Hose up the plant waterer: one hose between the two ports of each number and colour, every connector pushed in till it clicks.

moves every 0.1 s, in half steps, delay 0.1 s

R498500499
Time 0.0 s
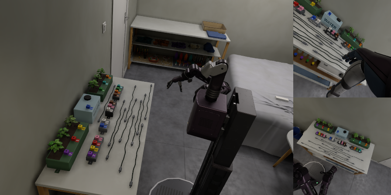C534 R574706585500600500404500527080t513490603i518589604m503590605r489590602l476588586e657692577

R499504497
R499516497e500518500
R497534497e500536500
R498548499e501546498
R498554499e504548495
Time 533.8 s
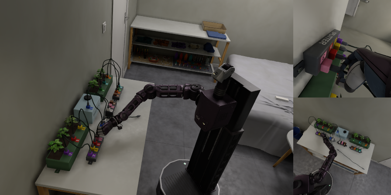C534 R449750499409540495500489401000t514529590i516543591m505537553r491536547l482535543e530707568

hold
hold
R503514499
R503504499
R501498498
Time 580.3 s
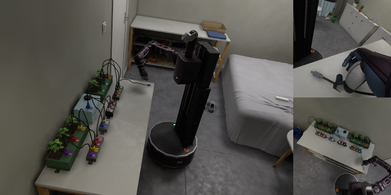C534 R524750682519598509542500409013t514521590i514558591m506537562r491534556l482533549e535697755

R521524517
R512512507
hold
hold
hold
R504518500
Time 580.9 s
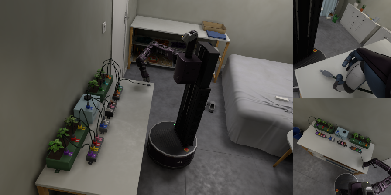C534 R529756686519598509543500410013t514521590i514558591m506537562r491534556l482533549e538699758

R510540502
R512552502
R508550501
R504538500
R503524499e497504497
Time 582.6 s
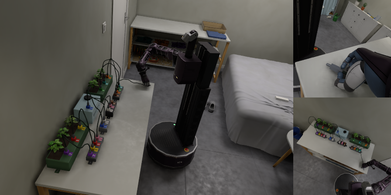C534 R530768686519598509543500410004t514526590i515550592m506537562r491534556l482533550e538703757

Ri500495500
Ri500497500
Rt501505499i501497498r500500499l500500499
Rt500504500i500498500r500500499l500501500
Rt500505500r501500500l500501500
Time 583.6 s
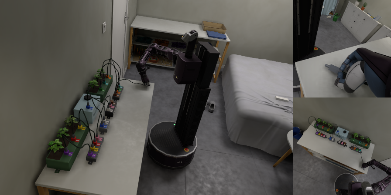C534 R530768686519598509543500410000t515527590i516542591m506537560r492534554l482533549e538703757

R492454486496502505500t501511495i502490493r500500498l501500498
R480440469492506516500t501509496i502491494m500500497r500500498
R469436447488508525500r500500498l500500498
R461440429485510533500m500500497r500500498l500500498
R460450416486510535500r500500498
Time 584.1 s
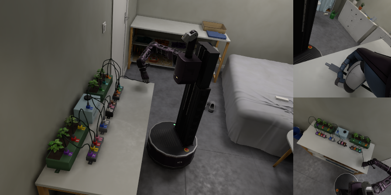C534 R526757681509599504540500408000t515527591i516542592m506537556r492534551l483533546e538700757

R460462405486512537500t501510496m500500498r500500498l500500498e459486461
R463472402486512537500t501512495i502489493m500501498r500501498e454486448
R464478400487512540500t501513493i503488491
R464480400487510540500t501515492i503486489l500501499
R464480398487510540500t502516491i504485488r499501499
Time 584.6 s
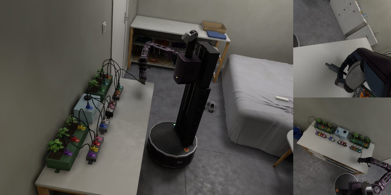C534 R515748658477597493531500405000t515528591i516542592m506538553r492534548l482533544e527696746

R464480398489512539500t502518490i504484487
R464480398489512539500l500501499
R460478399489512541500r500501499
R457480402490510541500
R450482408492512542500
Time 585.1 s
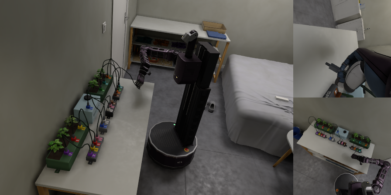C534 R504742632446583488522500402000t515528591i516542592m506538553r491535547l482535543e516700725

R445484410493512540500
R439486414495512541500
R432488420495512541500e496518417
R427488422496512544500
R424490425497512542500
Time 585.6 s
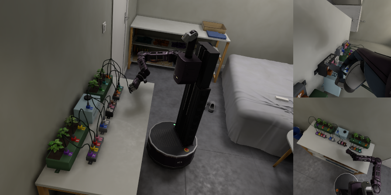C534 R491737611422562489513500401000t515528591i516542592m506538553r492536547l482535542e512706703

R420494428497510540500
R415500433499510536500
R419512449500508528500
R431524473501504515500
R449528493e508510479
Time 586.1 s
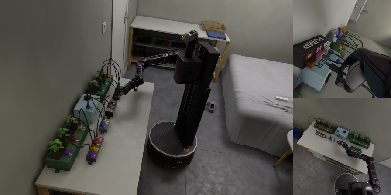C534 R470734593406533496504500400000t515528591i516542592m506538553r492536547l482535542e515711683

R465522502
R480514503t502516491i504485488
Rt501511495i502489493m500500499r500501500
Rt501509496i502491494
hold
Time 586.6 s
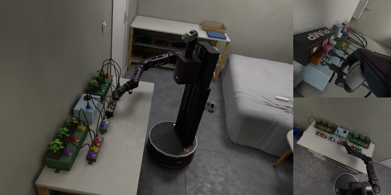C534 R460739592404529497503500400000t515528591i516542592m506538553r492536547l482535542e517713680

hold
hold
hold
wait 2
R499502497497500503500
R498506495494500504500
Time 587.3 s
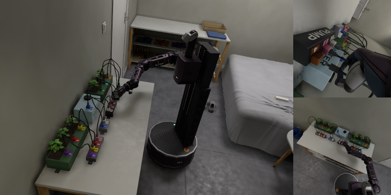C534 R460739592404529497503500400000t515528591i516542592m506538552r492537547l482535542e517713680

R498510495494500504500
R500510496496500505500
R501506498
hold
hold
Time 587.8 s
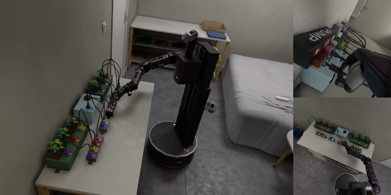C534 R459741591404526496503496400000t515528591i516542592m506538552r492537547l482535542e518717679

hold
hold
hold
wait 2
R502500501500498500500
R503502499
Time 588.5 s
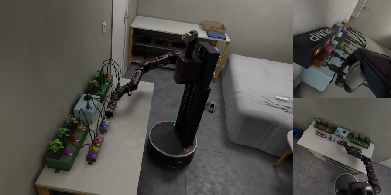C534 R459741591404526496503496400000t515528591i516542592m506538552r492537547l482535542e518717679

R503506499
R503508499
R503510499
R503510499
R503512499
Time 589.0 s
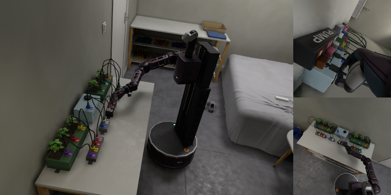C534 R459743591404526495504496400000t515528591i516542592m506538552r492537547l482535542e518718679

R502516501t501511495i502489493
R500514500t502513494i503488491m500500501
Rt502514493i503486490
Rt503516491i503485488
Rt503517490i504484487
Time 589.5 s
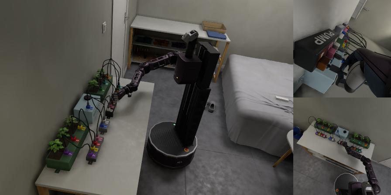C534 R459744591404526495504496400000t513528591i516542592m506538553r492537547l482535542e519719679

Rt504518490i504483486
hold
hold
hold
R499512502
R499516504
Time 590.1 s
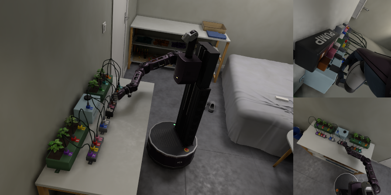C534 R459745591404526495504496400000t513528591i516542592m506538553r492537547l482535542e519719679

R499520504
R499524504
R497528501
R497530501
R497532501
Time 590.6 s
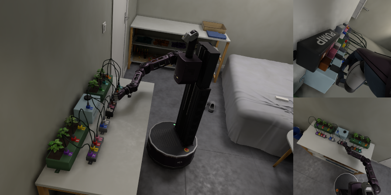C534 R459745591403525495504496400000t513529591i516543592m506538553r492537547l482535542e520720678

R497532503
hold
hold
hold
hold
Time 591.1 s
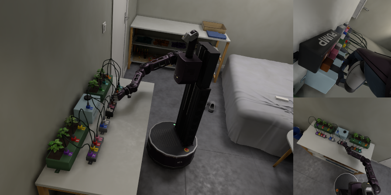C534 R459746591403525495504496400000t513529591i516543592m506538553r492537547l482535542e520721678

hold
hold
hold
R499514502
R500504500
R500498500
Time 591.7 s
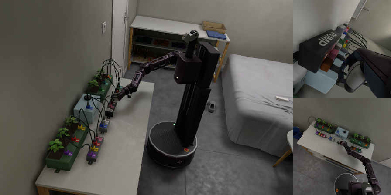C534 R459746591403525495504496400000t513529591i516543592m506538553r492537547l482535542e520721678

R500494500
R500494500
hold
hold
hold
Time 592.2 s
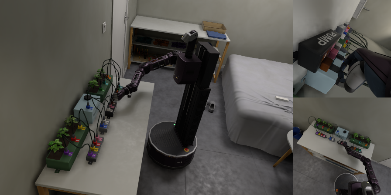C534 R459746591404526495504496400000t513529591i516542592m506538553r492537547l482535542e519720679

hold
hold
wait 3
Rt503512493i503490491m500499501r500499501l500500501
Rt501500498i500505498m499499506r500499502l501498504
Rt500491500i498517500m500499505r500498507l500499505
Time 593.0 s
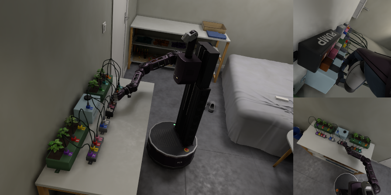C534 R459746591404526495504496400000t513529591i516542592m506538553r492537547l482535542e519720679

Rt500489501i498519500m500500508r500499505l501498506
Rt499488502m500500505r500499503l500499504
Rt500495500i499506500r500500502
Rl500500501
R504500500t500501499r500500502
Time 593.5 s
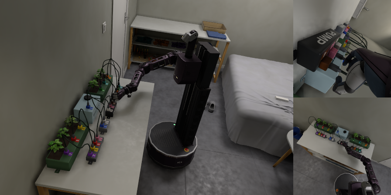C534 R458745591404526495504496400019t514517591i514561591m506537562r492534553l482533549e519720679

R515494499t500501500
R527490502
R542478501r500499501e490488515
R555466502
R568446501501500496500
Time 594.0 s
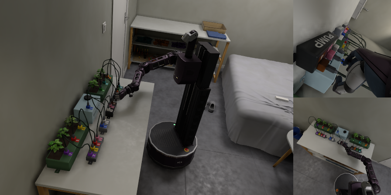C534 R463743591404526495504496400018t514518591i514561591m505537562r492534555l482533550e518719681

R579432501501500492500
R591430497501500481500
R597436493502500473500
R587446491502500473500e494454483
R572458491503498475500e496460481
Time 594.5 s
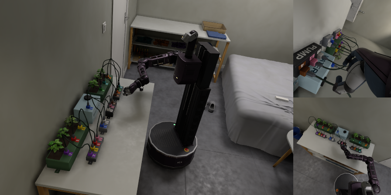C534 R483729591407537495504496400018t514518591i514561591m505537562r492533556l482533550e515711683

R552472492503500482500
R536482495501500487500
R519488496500500494500
hold
hold
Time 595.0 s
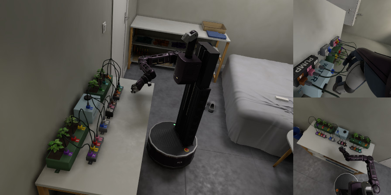C534 R495722590413550495504497400018t514518591i514561591m505537562r492533556l482533550e515705679

R502500501
hold
hold
hold
hold
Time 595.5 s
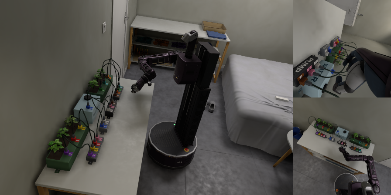C534 R495722590414550495504497400018t514518591i514561591m505537562r492533556l482533550e515705679

hold
hold
hold
hold
hold
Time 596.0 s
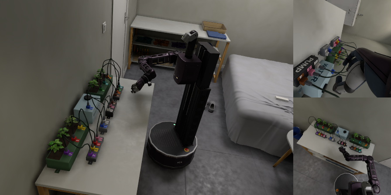C534 R495722590414550495504497400018t514518591i514561591m505537562r492533556l482533550e515705679

done
